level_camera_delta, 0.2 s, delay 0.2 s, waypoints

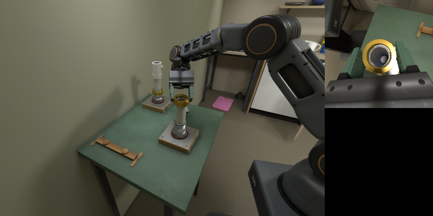R 69 299 525, -2 62 -78, -100 1 3, 60. Camera 513, -1 55 84, 100 1 0

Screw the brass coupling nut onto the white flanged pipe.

R500508500500502500497
